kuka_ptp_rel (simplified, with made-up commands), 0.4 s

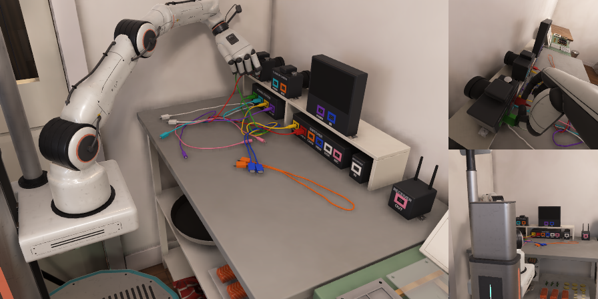R joints -37 50 44 -76 110 96, 751 312 997, 37 6 -93, 7 -100 -4, 5, tips 25 48 154, 28 84 157, 9 64 89, -14 62 79, -31 60 72. Torso joints 436. Base. Camera 55 -946 1504, 36 78 -51, 91 -42 -1

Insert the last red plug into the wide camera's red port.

PTP_REL {A1 -0.01, A2 0.17, A3 -0.29, A4 -0.08, A5 0.15, A6 -0.15}
GRIP(0.0)
SET_thumb({thumb_x 1.2, thumb_y 6.8, thumb_z -5.5})
SET_index({index_x 2.4, index_y -7.4, index_z -6.5})
